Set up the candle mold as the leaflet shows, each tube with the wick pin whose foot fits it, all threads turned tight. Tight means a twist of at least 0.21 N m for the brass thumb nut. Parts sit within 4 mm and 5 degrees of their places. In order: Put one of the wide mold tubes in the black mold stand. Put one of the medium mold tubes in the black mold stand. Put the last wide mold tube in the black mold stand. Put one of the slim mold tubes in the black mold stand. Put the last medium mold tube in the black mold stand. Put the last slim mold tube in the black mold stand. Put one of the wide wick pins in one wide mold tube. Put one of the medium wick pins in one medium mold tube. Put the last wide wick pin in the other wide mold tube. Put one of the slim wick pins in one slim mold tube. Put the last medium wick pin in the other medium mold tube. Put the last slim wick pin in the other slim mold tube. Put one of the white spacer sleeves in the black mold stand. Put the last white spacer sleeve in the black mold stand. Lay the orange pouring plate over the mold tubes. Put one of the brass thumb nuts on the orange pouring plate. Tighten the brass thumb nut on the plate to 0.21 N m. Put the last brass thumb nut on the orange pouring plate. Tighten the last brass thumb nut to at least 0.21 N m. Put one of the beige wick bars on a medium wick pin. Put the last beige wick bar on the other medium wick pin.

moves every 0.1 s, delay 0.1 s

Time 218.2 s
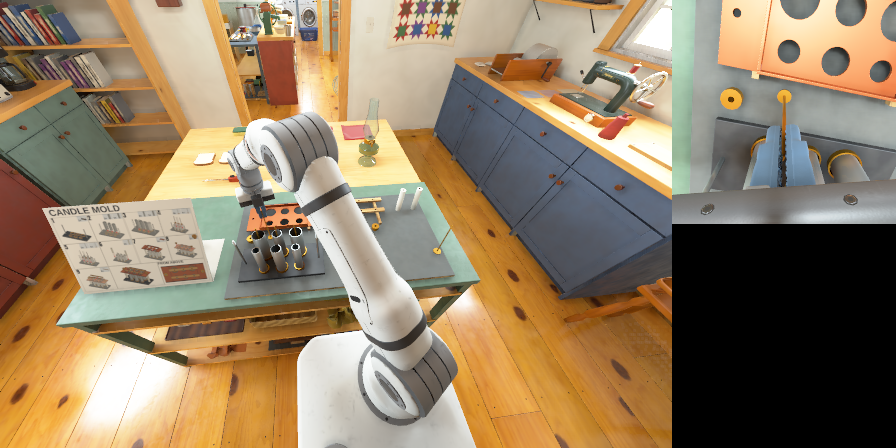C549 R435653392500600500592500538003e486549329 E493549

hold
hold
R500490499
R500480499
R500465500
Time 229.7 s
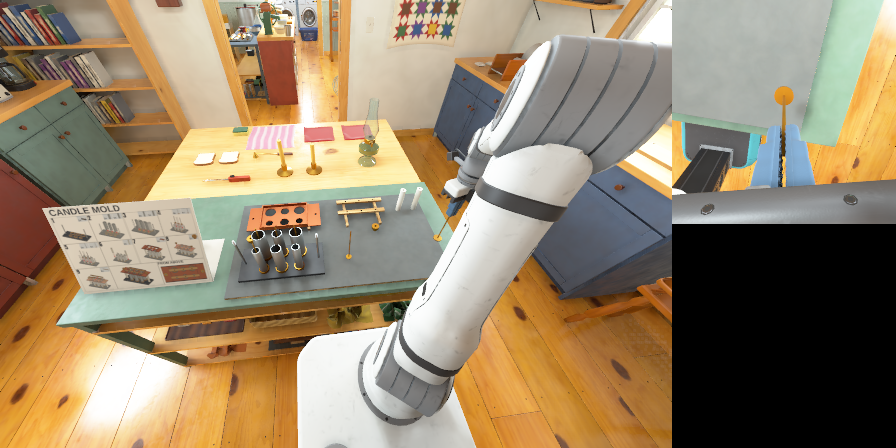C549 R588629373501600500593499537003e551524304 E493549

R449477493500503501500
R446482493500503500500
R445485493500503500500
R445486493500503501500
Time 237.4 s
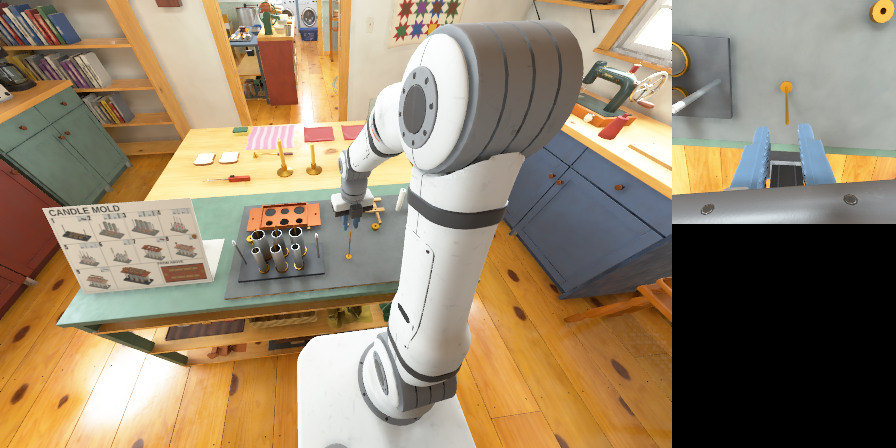C549 R512641368500600500597500525024e526521301 E493549

hold
hold
R500509500
R500518500
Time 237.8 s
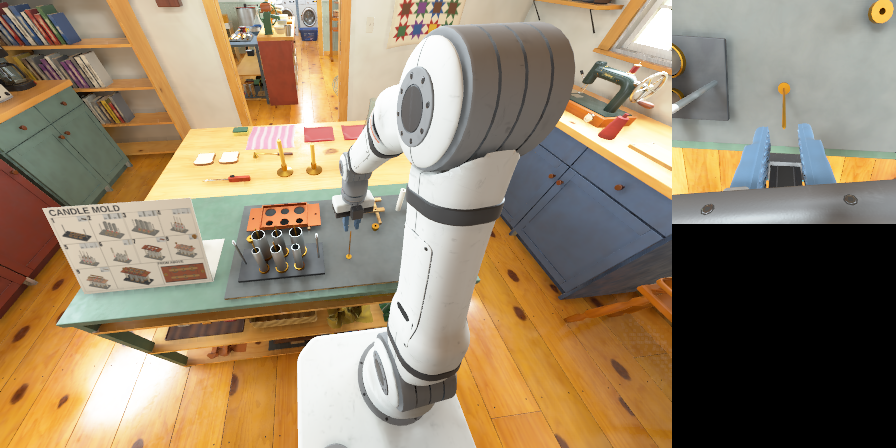C549 R512642369500600500597500525024e526521302 E493549

R500522500
R500521500
R500516499
R500511499
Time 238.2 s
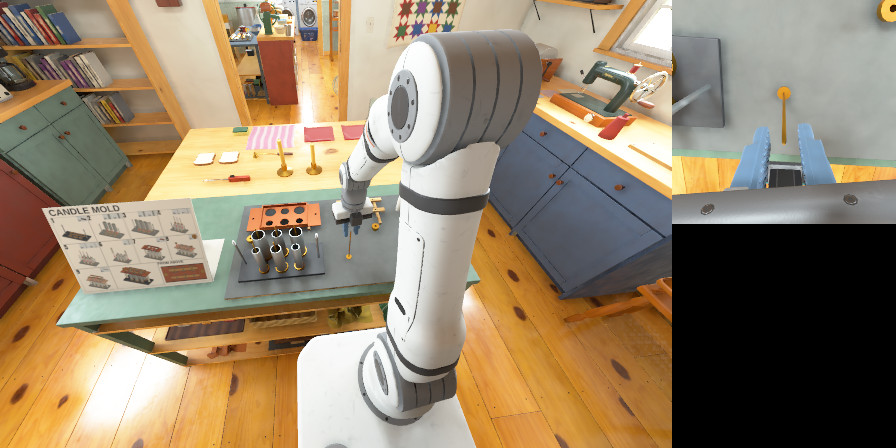C549 R512651369500600500597500525024e525524308 E493549

R500505500
hold
hold
R500499500500500500476
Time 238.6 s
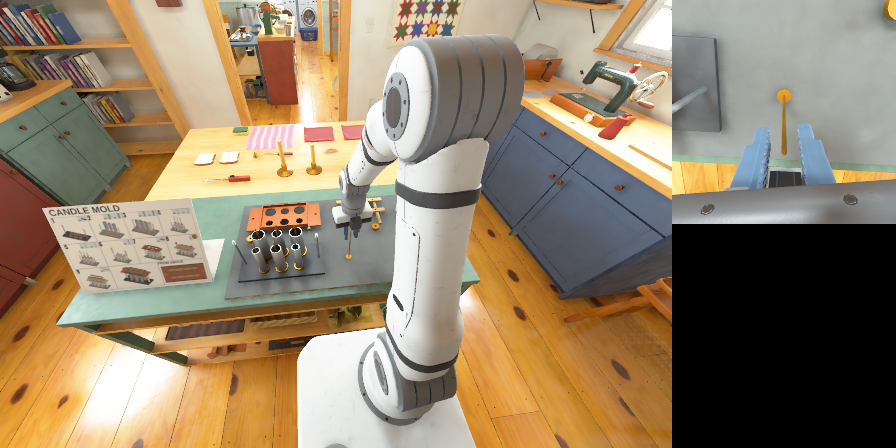C549 R512653369500600500597500525024e525524309 E493549

hold
hold
R500500500
hold
hold
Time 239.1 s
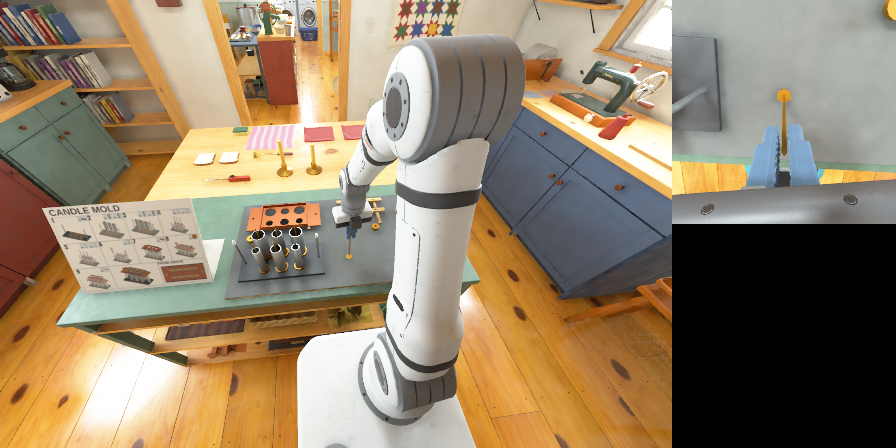C549 R512653369500600500597500525004e525524309 E493549

hold
hold
R500492500
R500481500
R500468500
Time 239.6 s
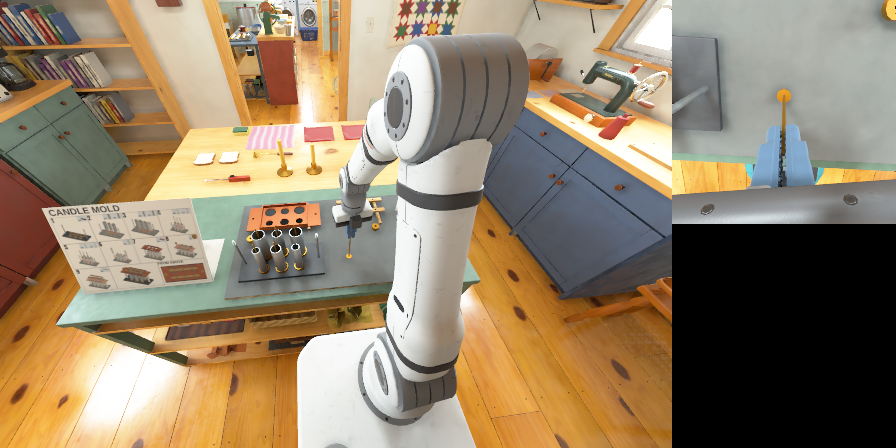C549 R512649368500600500597500525003e525523306 E493549

R499459499
R495452499500499500500
R491448498
R484449496500499500500
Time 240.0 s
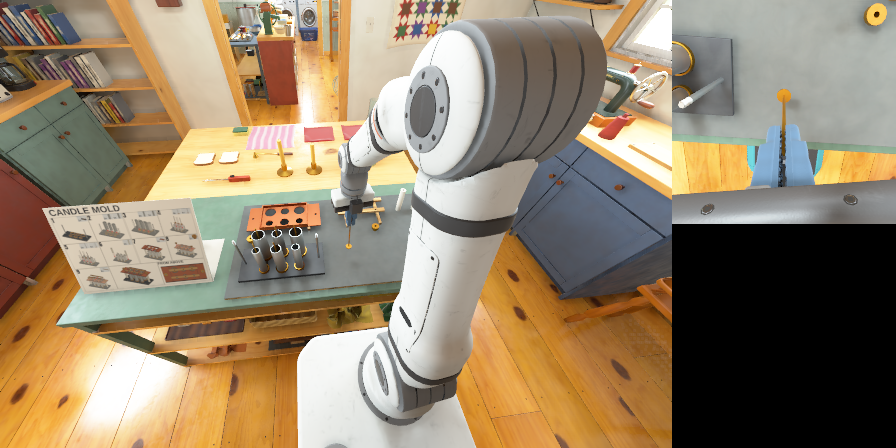C549 R511633368500600500597500526003e527520297 E493549

R476453494500498500500
R467459491500497500500
R460466490499496500500
R455474489499496501500
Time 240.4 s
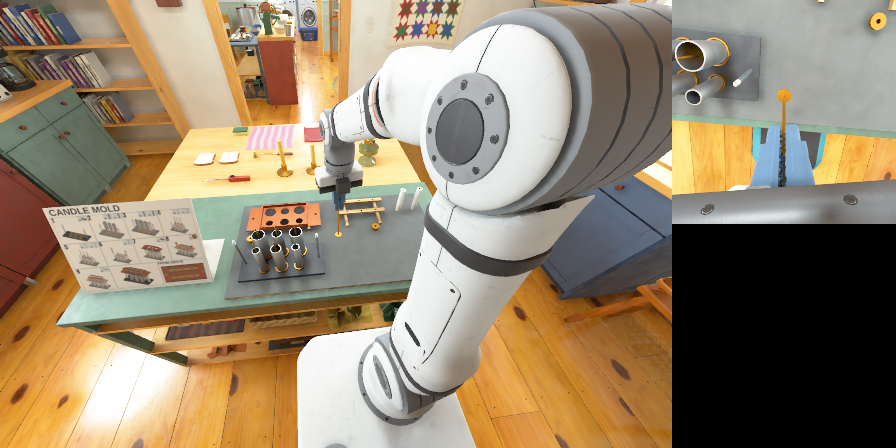C549 R498613365501600501596499530003e527517285 E493549

R452480488500496501500
R449486487500496501500
R449491487500495500500
R456503489499496500500
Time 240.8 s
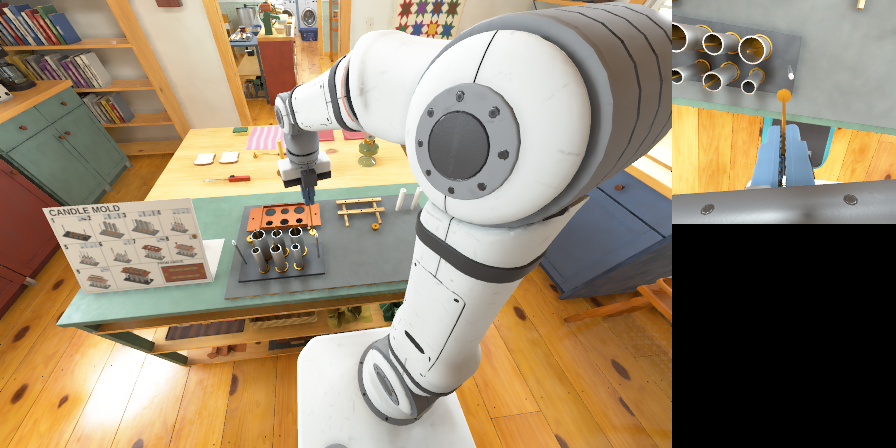C549 R480606361500600501594500534003e525517284 E493549

R465513492500497501500
R480518495500498501500
R492517498
R498511500
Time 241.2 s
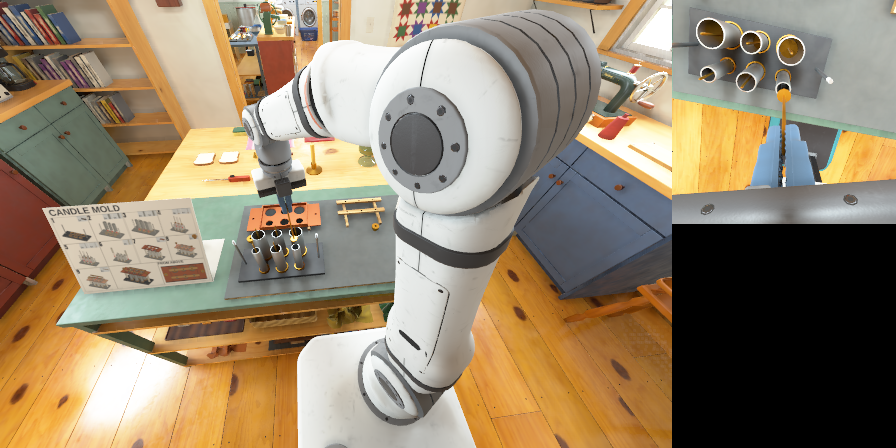C549 R468611358500600500592500538003e520519288 E493549

hold
hold
hold
R501507499
R501515499
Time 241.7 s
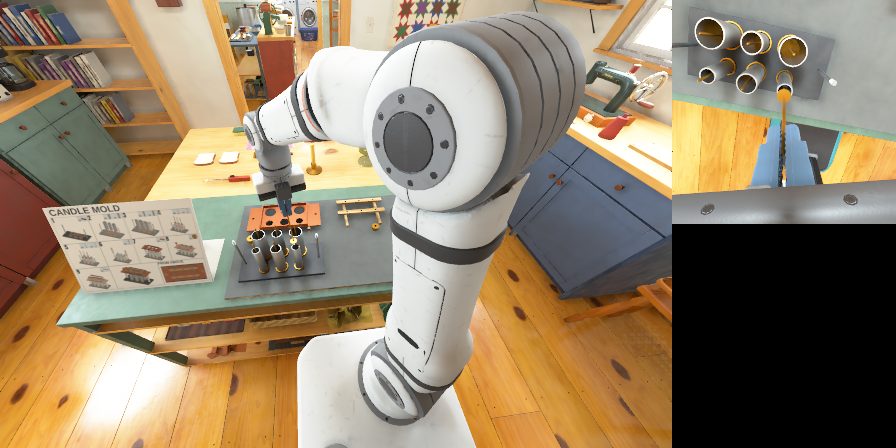C549 R467613358500600500592500538003e519519289 E493549

R500517499
R500514500
R500513500
R500514500
